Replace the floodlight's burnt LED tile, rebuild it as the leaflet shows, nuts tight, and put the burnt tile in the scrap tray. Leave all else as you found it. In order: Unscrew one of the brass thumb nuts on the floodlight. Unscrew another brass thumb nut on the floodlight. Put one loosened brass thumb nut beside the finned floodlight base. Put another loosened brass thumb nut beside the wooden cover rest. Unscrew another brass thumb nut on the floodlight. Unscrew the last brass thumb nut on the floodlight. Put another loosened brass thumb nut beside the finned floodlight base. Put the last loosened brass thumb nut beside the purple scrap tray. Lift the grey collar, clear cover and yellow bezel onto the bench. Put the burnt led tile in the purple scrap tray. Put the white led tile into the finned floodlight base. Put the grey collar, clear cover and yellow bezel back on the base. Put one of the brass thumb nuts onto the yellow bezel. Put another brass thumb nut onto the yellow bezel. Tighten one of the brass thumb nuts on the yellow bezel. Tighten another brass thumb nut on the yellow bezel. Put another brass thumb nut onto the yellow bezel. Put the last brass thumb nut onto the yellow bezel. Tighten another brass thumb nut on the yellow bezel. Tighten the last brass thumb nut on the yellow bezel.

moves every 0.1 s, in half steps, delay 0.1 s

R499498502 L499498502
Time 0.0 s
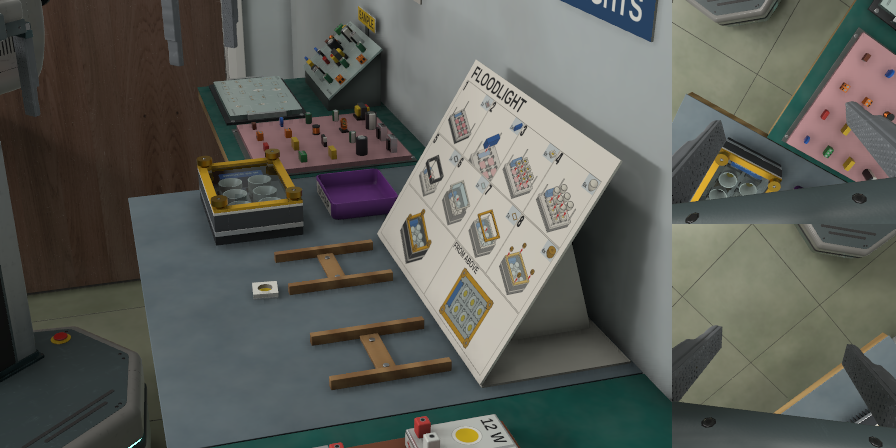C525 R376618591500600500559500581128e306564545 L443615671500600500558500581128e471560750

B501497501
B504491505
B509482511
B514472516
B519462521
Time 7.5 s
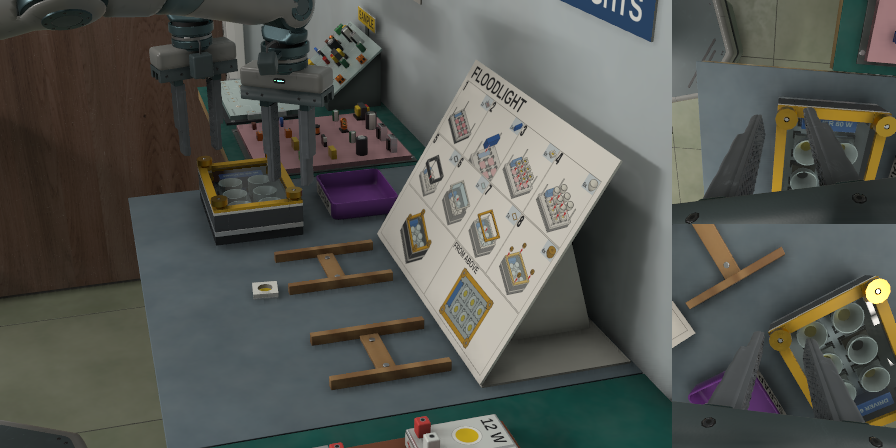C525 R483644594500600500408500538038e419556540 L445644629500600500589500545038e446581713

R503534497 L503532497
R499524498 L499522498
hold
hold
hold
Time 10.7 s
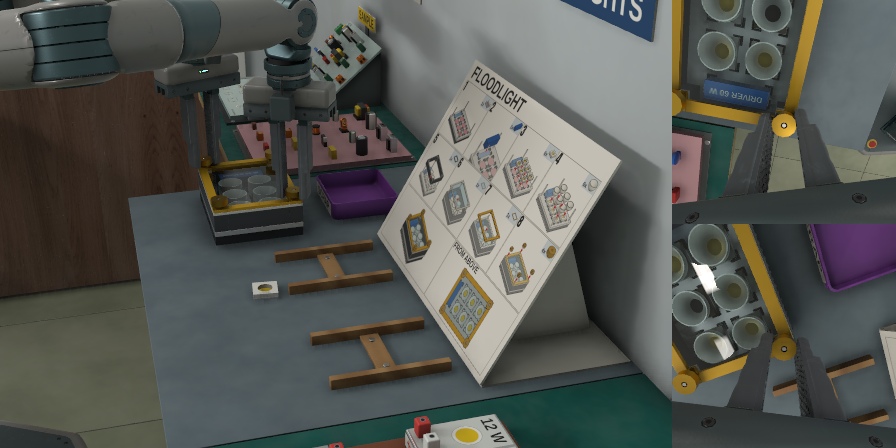C525 R484649593500600500600500493024e422573534 L446649628500600500430500429023e446580713

R496498501500346500500 L498498499500346500500
R496498501500346500500 L498498499500346500500
R496498501500346500500 L498498499500346500500
R496498501500346500500 L498498499500346500500e500494500
R496498501500346500500 L498498499500346500500
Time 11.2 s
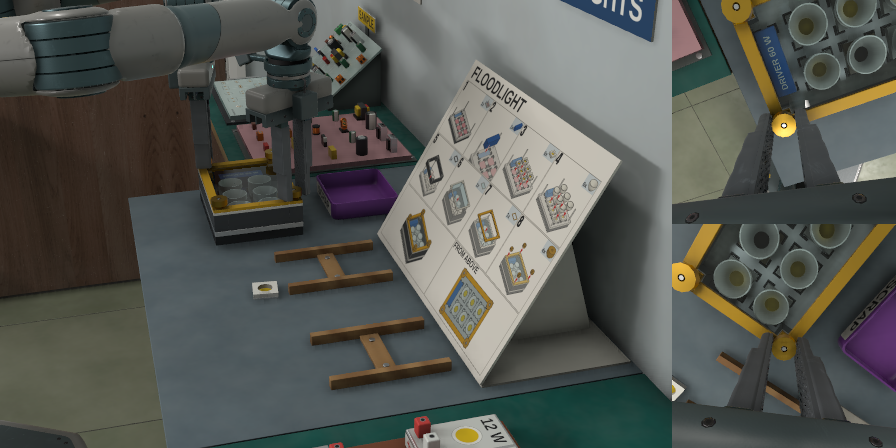C525 R484649593501600500559500581024e422576534 L446649628500600500524500403023e446578713

R496498501498352501500 L498498499500352500500
R496498501498390501500 L498498499500390500500
R496498501498434501511 L498498499500434500512
hold
hold
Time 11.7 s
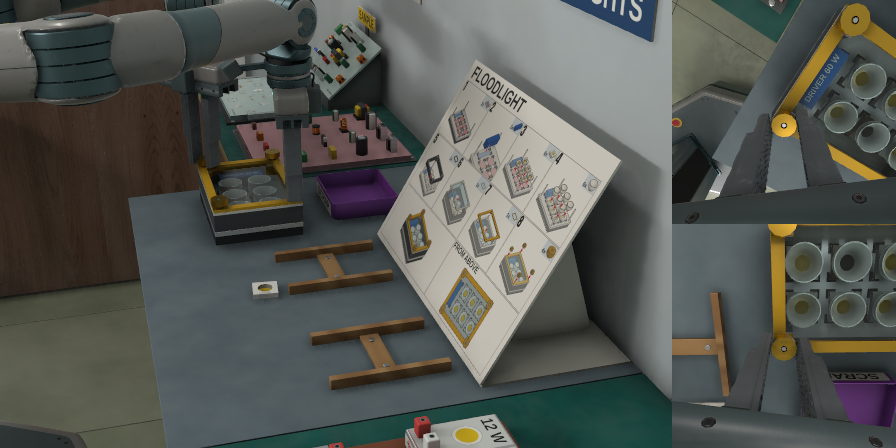C525 R484649594500600500486500599035e423577534 L446649628500600500584500446035e446578713

hold
R497498497500508500500 L498498499499508498500
R498498499500546500500 L498498499499546498500
R498498499502590499500 L498498499500590500500e501502502
R496498499502624499500 L496498499500624500500
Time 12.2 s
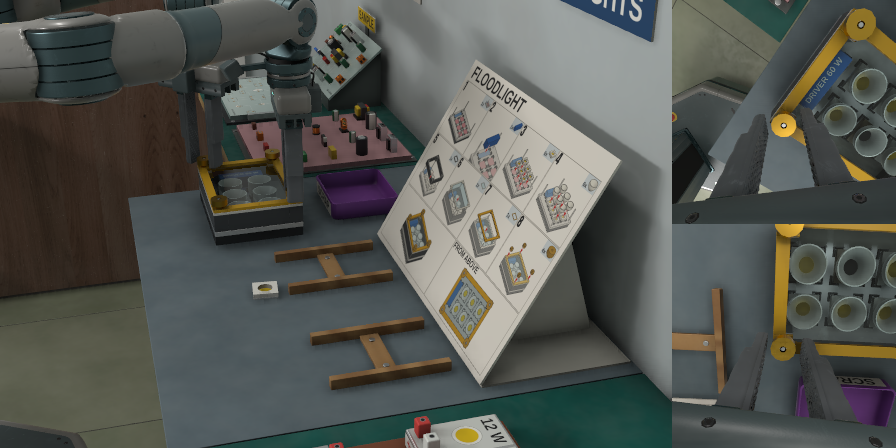C525 R484649594500600500494500600035e423577534 L446649628500600500580500440035e446578713

R496498499502642499500e502488508 L498498499502642499500
R497498497500650500500 L498498499500650500500
R498496499500652500500 L498498499500652500500
R498496499500654500500 L498498499500654500500e501506502
R498496499499654498500 L498498499500654500500
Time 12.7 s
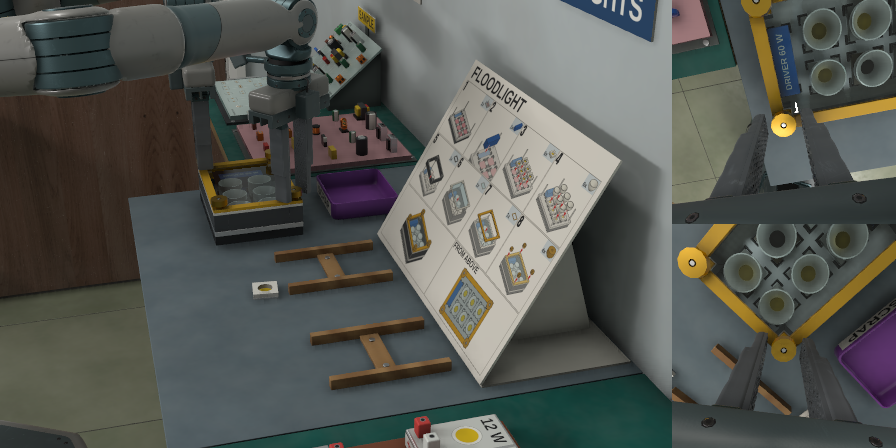C525 R484649594500600500577500564035e422574535 L446649628500600500499500400035e446579713

R496498499500654500500 L498498499499654498500
R496498499499654498500 L498498499499654498500
R498498499501654498500 L498498499500654500500e501506502
R498498499501654498500 L498498499500654500500
R498498499502654499500 L498498499500654500500
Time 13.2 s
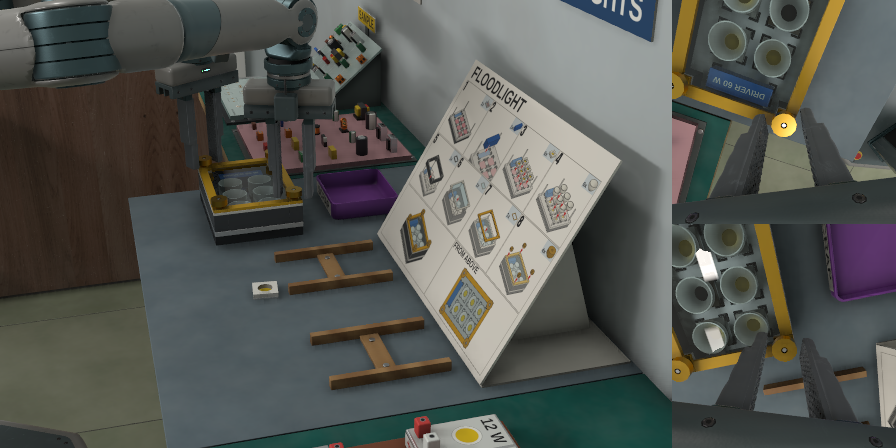C525 R484649594500600499595499468035e422572535 L446649629500600500415500448035e446580713

R498498499502654499500 L498498499500654500500e501502496
R498498499500654500500 L498498499500654500500
R498498499500654500500 L498498499500654500500
R498496499500654500500 L498498499500654500500
R498496499500654500500e499484513 L498498499499654498500e499506496
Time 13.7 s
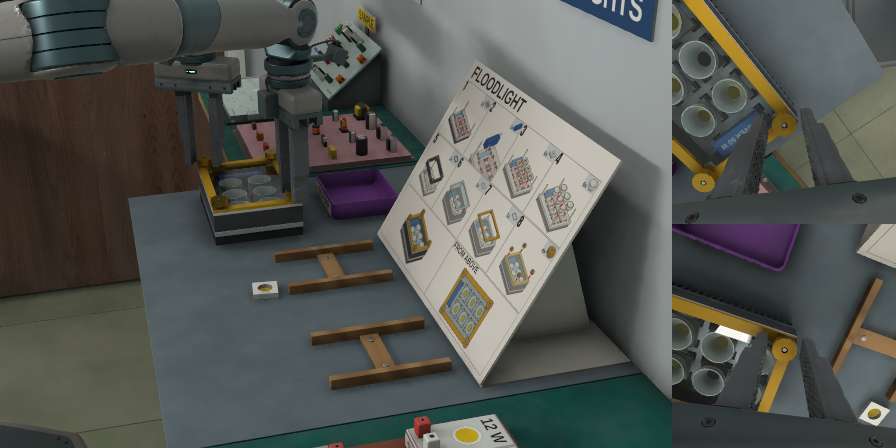C525 R484649594500600500523500403035e422569536 L446649628500600500411500545035e446581713

R498498499500654500500 L498498499499654498500
R498498499499654498500 L498498499499654498500
R496498499499654498500 L496498499502654499500
R496496499499654498500 L498498499502654499500e502502499
R498498499502654499500 L498498499502654499500
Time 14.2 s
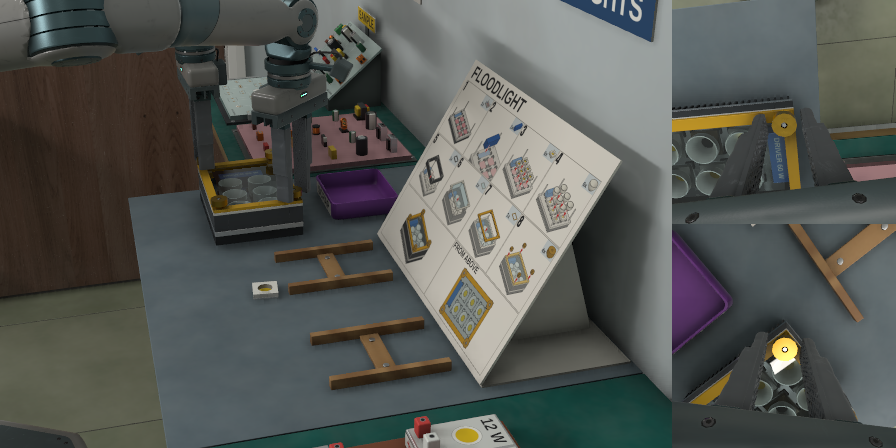C525 R484649594500600500430500429035e421565537 L445649628500600500491500600035e446582713

R497498497500654500500 L498496499500654500500
R498498499500654500500e498480521 L498498499500654500500
R498498499500646500500 L498498499500646500500
R498498499500608500500 L498498499500608500500
R498496499 L498498499499564498500
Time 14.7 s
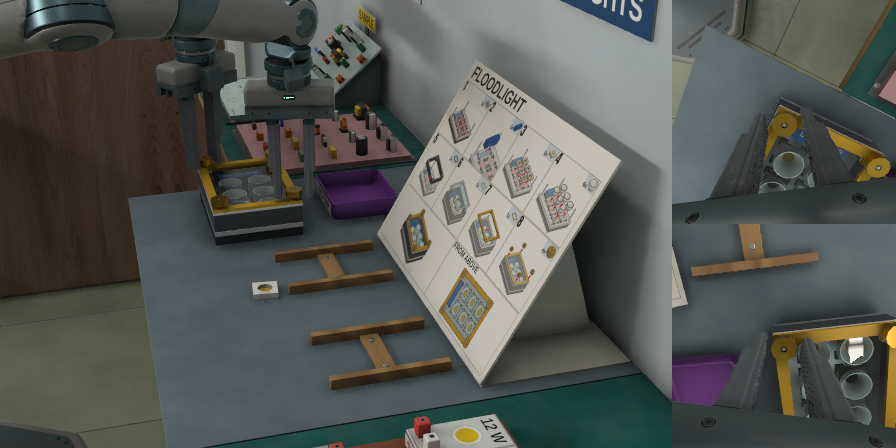C525 R484649594500600500402500520035e420560540 L445649628500600500579500562035e446583713

R497498497500528500500 L498498499
R498498499500510500465 L498498499502510499464
hold
hold
L498498499500500500500
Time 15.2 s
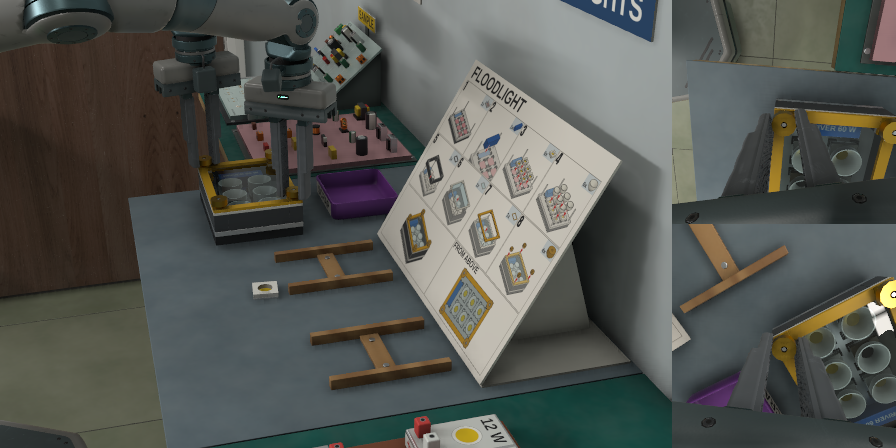C525 R484649594500600500408500539024e420559540 L446649628500600500589500545023e446583713

hold
hold
R496498499500456500500 L498498499500456500500e500496500
R496498499500410500500 L498498499500410500500
R496498499500372500500 L498498499500372500500
R496498499500354500500 L498498499500354500500e500496500
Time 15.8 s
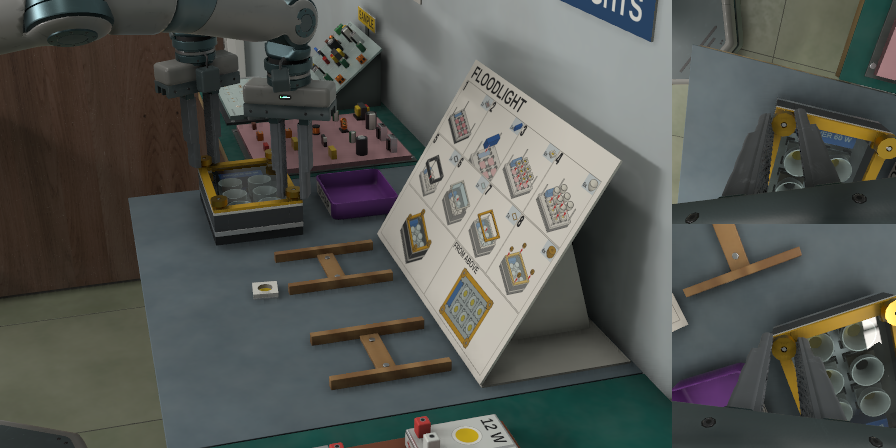C525 R484649594500600500400500506024e420561539 L446649628500600500569500573023e446583713

R498498499500350500500 L498498499500350500500
R498498499500346500500 L498498499500346500500
R498498499501346502500 L498498499500346500500e500496500
R498498499501346502500 L498498499500346500500
R498498499500346500500 L498498499500346500500
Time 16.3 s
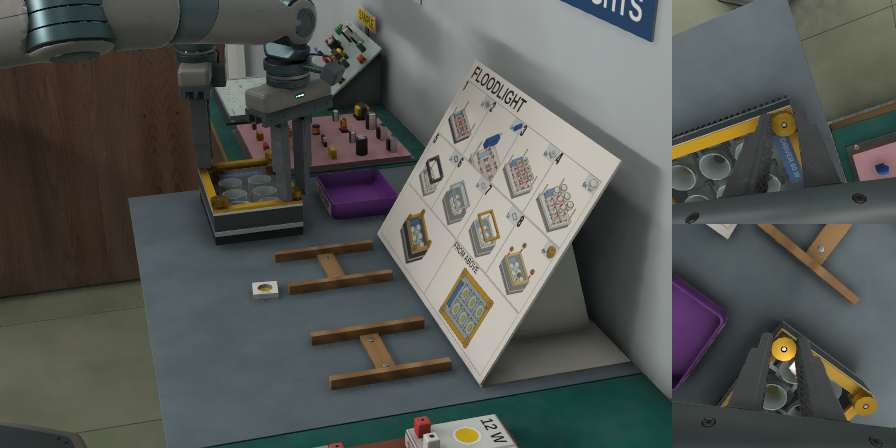C525 R484649594500600500442500419024e421566537 L446649628500600500476500597023e446582713

R498498501500346500500 L498498499500346500500e500494500
R498498501500346500500 L498498499500346500500
R498498501500346500500 L498498499500346500500
R498498501500346500500 L498498499500346500500
R498498501500346500500 L498498499500346500500e500496500
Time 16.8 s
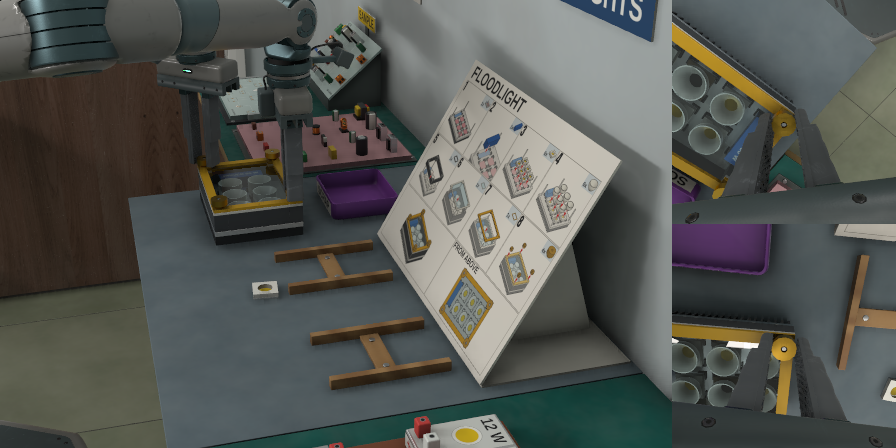C525 R484649594500600500538500407024e422570535 L446648629500600500405500531023e446581713

R498498501500346500500 L498498499500346500500
R498498501500346500500 L498498499500346500500
R498498501500346500500 L498498499500346500500e500494500
R498498501500346500500 L498498499500346500500
R496498501500346500500 L498498499500346500500
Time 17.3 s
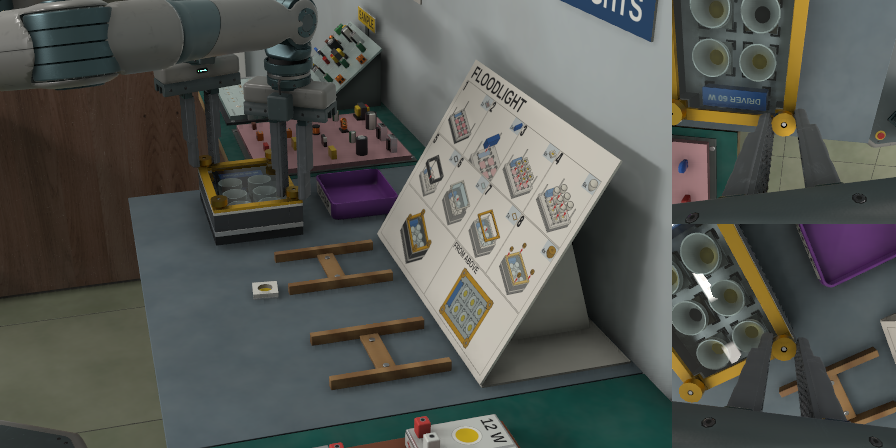C525 R484649593500600500599500483024e422573534 L445648629500600500423500436023e446580713

R496498501500346500500e502510506 L498498499500346500500e501494498
R496498501500346500500 L498498499500346500500
R496498501500346500500 L498498499500346500500
R496498501500346500500 L498498499500346500500
R496498501500346500500 L498498499500346500500e500492500
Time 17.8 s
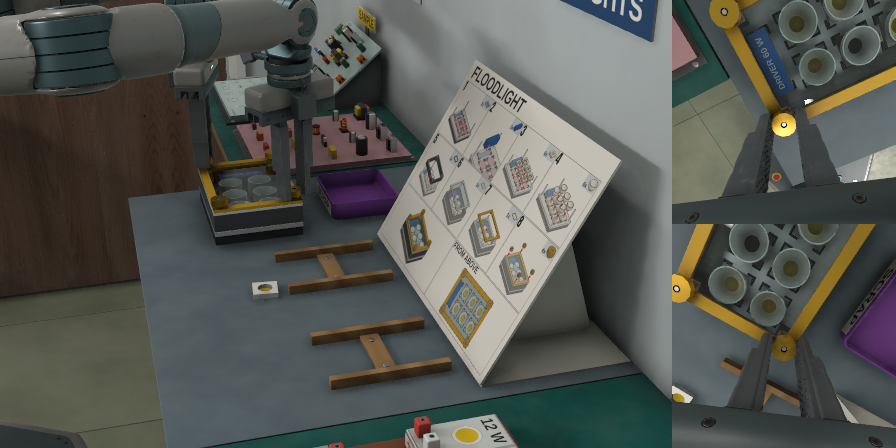C525 R484648593500600500567500575024e422575534 L445648628500600500514500401023e446579713

R496498501500346500500 L498498499500346500500
R496498501500354500500 L498498499500354500500
R496498501500390500500 L498498499500390500500
R496498501500434500511 L498498499500434500512
hold
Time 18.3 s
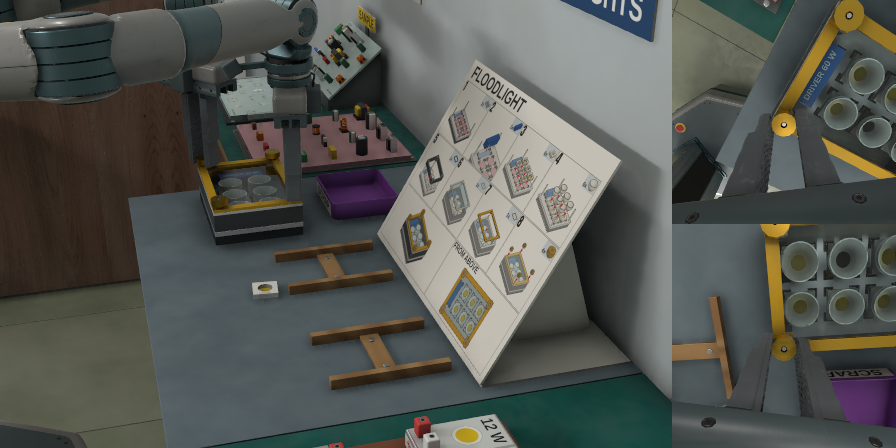C525 R484648594500600500488500599029e422577534 L445648628500600500583500445036e446577713

hold
hold
R497498497500508500500 L498498499500508500500
R497498497500546500500 L498498499500546500500
R498498499500588500500 L498498499500590500500e501504502
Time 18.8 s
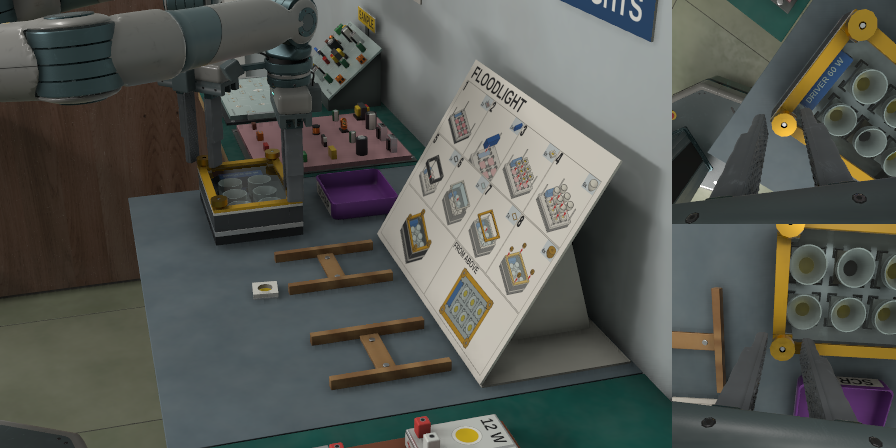C525 R484648594500600500489500599035e422577534 L445648628500600500583500444035e446578713

R498498499499624498500 L498498499500624500500
R498498499499642498500 L498498499500642500500
R498496499499650498500 L498498499499650498500e500504500
R498496499502654499500 L498498499499652498500
R498496499502654499500e500488506 L498498499499654498500
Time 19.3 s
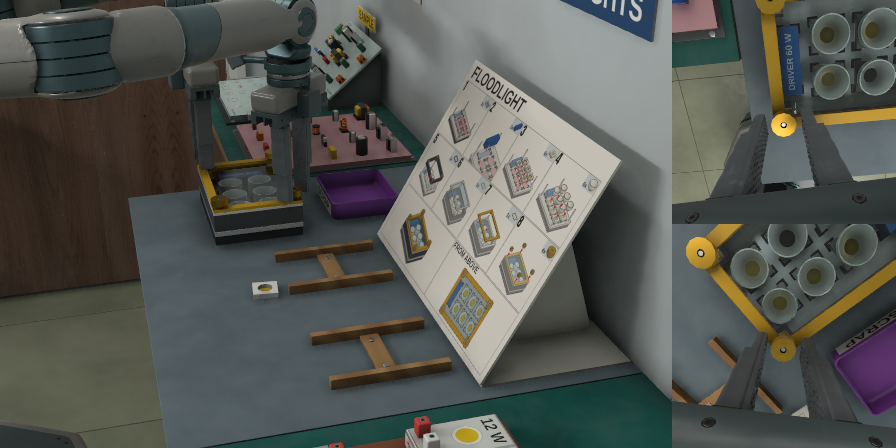C525 R484648594500600500570500571035e422575534 L445648628500600500509500400035e446578713

R496498499502654499500 L498498501500654500500
R498498499500654500500 L498498499502654499500
R496498499500654500500 L498498499500654500500
R498498499500654500500 L498498499500654500500e501508498
R498496499499654498500 L498498499500654500500
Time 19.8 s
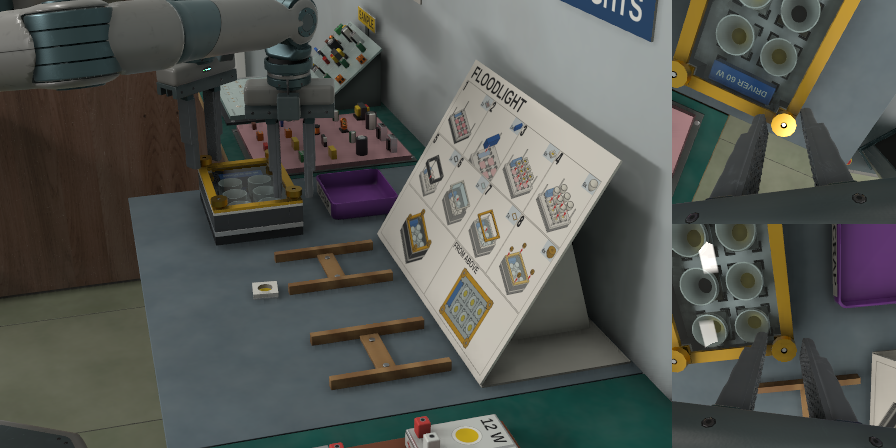C525 R484648594500600500598500478035e422572535 L445648628500600500420500440035e446580713

R498498499499654498500 L498498499500654500500
R496498499501654498500 L498498499500654500500e501506502
R498498499502654499500 L498498499500654500500
R498498499502654499500 L498498499500654500500
R498498499502654499500 L498498499499654498500e500506500
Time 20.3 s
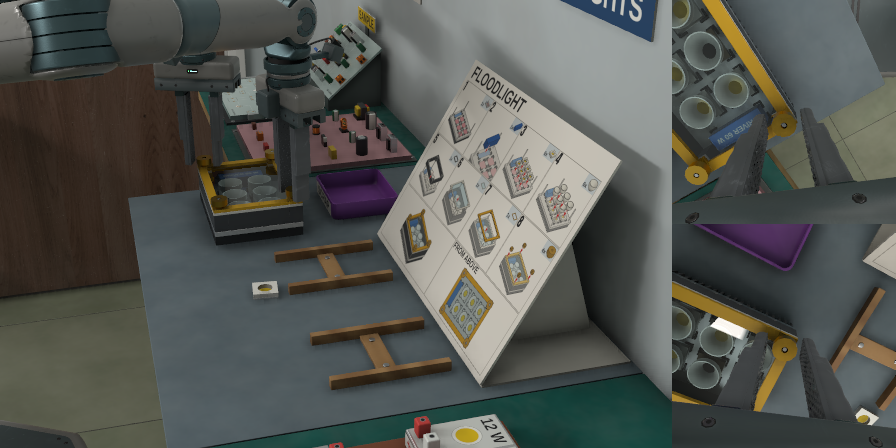C525 R484649594500600500533500406035e422570535 L445648628500600500407500536035e446581713

R498496499500654500500 L498498499500654500500
R496498499500654500500e497480513 L498498499500654500500
R496498499500654500500 L498498499500654500500e501502496
R498498499500654500500 L498498499500654500500
R498496499500654500500 L498496499499654498500
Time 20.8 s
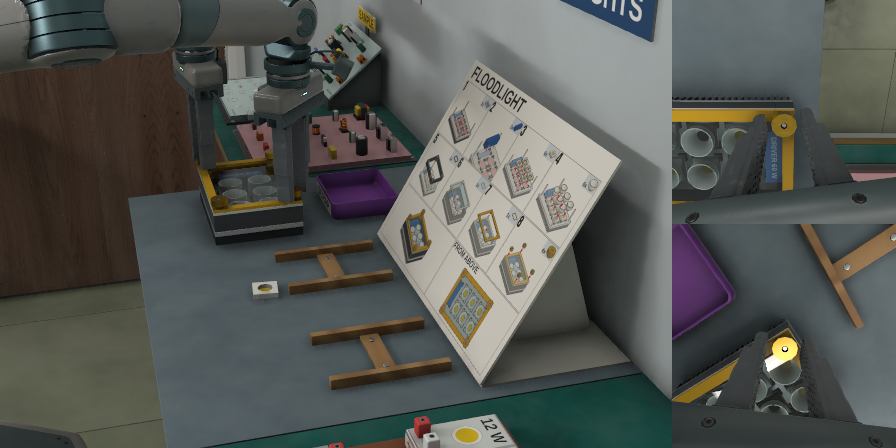C525 R484649594500600500437500422035e421565537 L446648628500600500481500598035e446582713

R498496499500654500500 L498498499499654498500
R497498497500654500500 L498498499499654498500e500506500
R498498499499654498500 L498498499502654499500
R498498499500646500500 L498498499502646499500
R498498499500608500500 L498498499502608499500
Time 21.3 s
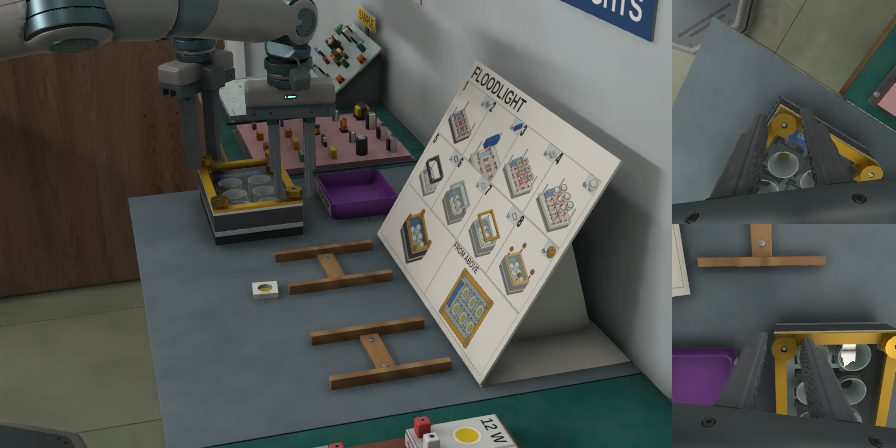C525 R484649594500600500401500512035e420561539 L445648628500600500573500568035e446583713

R498496499500564500500 L498498499500564500500
hold
R498498499500510500465 L498498501500510500464
hold
hold
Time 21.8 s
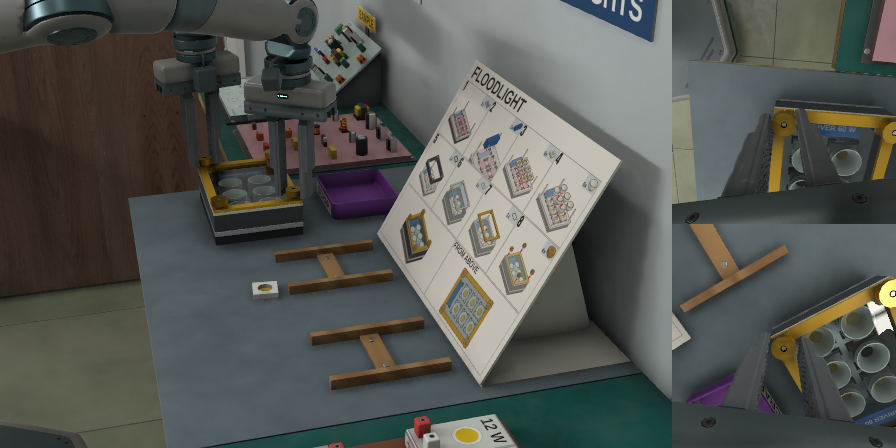C525 R484648594500600500408500539024e420560540 L446648628500600500589500545024e446583713

hold
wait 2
R496498499500456500500 L498498499500456500500e500492500
R496498499500410500500 L498498499500410500500
R496498499500372500500 L498498499500372500500
R498498499500354500500 L498498499500354500500
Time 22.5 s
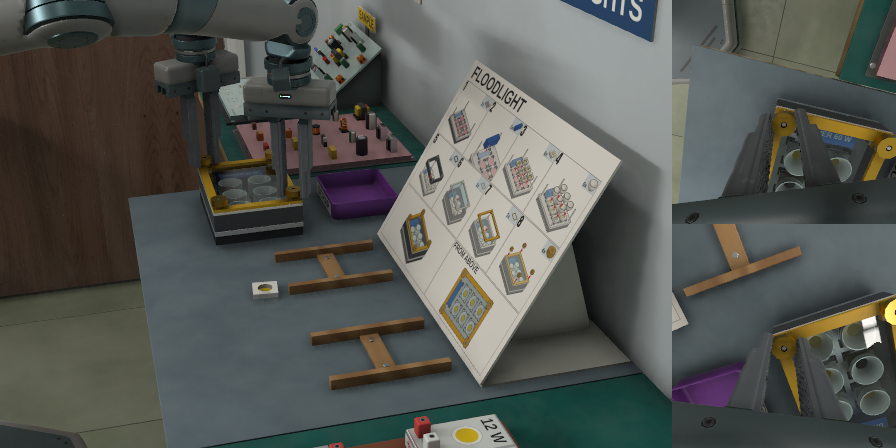C525 R484648594500600500400500506024e421561539 L446648628500600500569500572024e446582713

R498498499500350500500 L498498499500348500500
R498498499500346500500 L498498499500346500500e500494500
R498498499500346500500 L498498499500346500500
R498498499500346500500 L498498499500346500500
R498498499500346500500 L498498499500346500500
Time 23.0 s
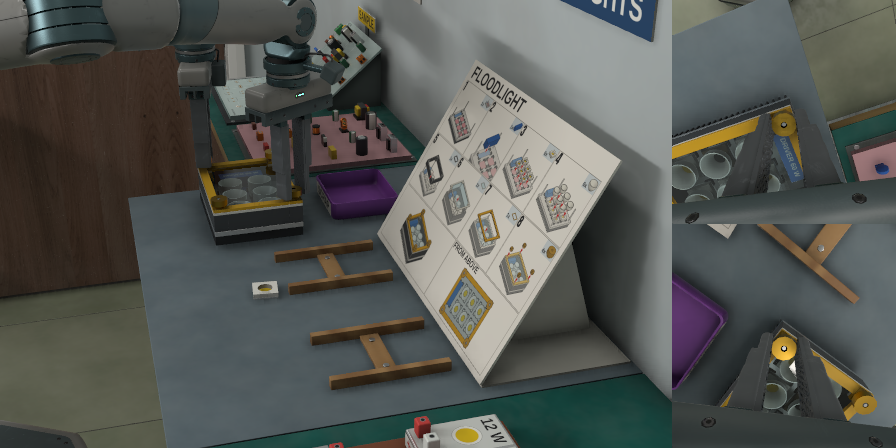C525 R483648594500600500442500419024e421566536 L446648628500600500476500597024e446581713

R498498499500346500500 L498498499500346500500e501496496
R498498501500346500500 L498498499500346500500
R498498501498346501500 L498498499500346500500
R498498501498346501500e504516507 L498498499500346500500e500494500
R498498501498346501500 L498498499500346500500
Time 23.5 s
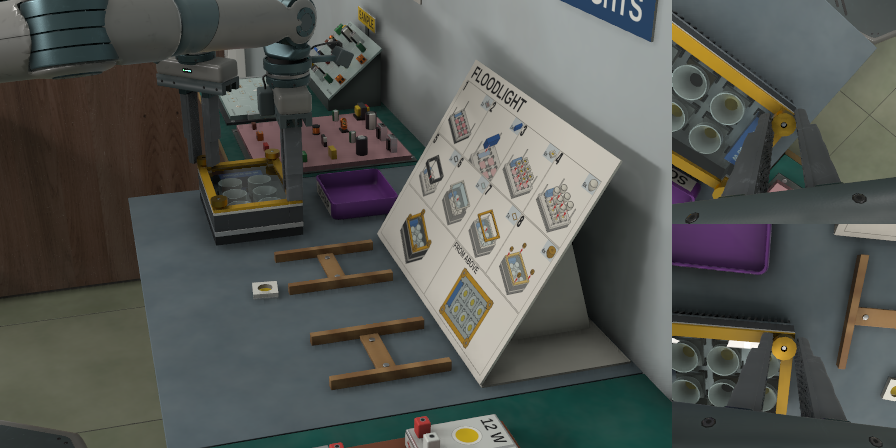C525 R483648593500600500538500407024e422570535 L446648629500600500405500531024e446581713

R498498501500346500500 L498498499500346500500
R498498501500346500500 L498498499500346500500
R498498501500346500500 L498498499500346500500e500494500
R498498501500346500500 L498498499500346500500
R499498502500346500500 L498498499500346500500
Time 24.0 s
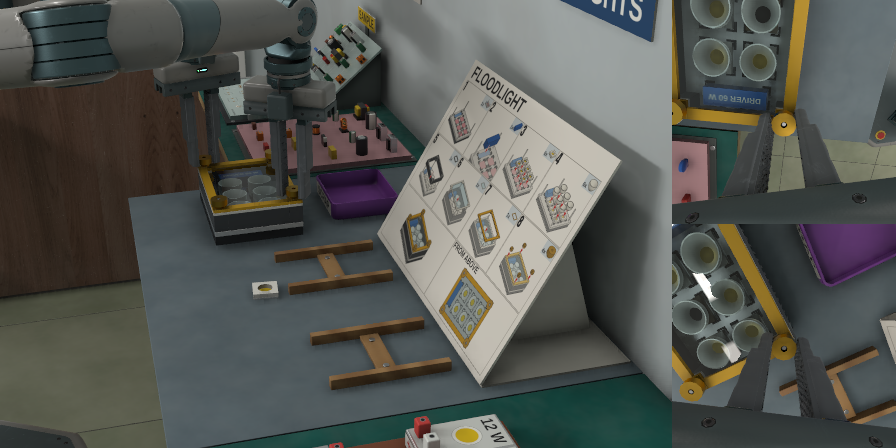C525 R484648593500600500599500483024e422573534 L445648629500600500423500436024e446579713

R497498503500346500500 L498498499500346500500
R497498503500346500500 L498498499499346498500e500494500
R496498501500346500500 L498498499499346498500
R496498501500346500500 L498498499499346498500
R496498501500346500500 L498498499499346498500e500494500
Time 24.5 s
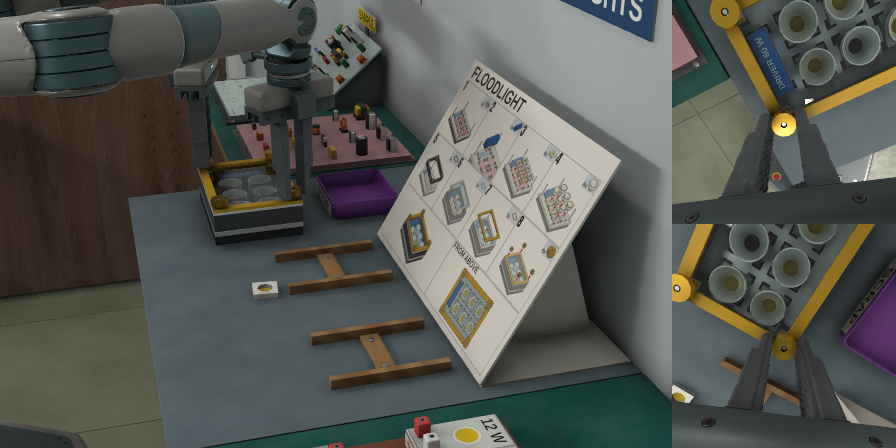C525 R484648593501600500567500575024e422575534 L445648628500600500514500401024e446578713

R496498501500346500500 L498498499500346500500
R496498501500352500500 L498498499500354500500
R496498501500390500500 L498498499500392500500
R496498501500434500511 L498498499500434500511
hold
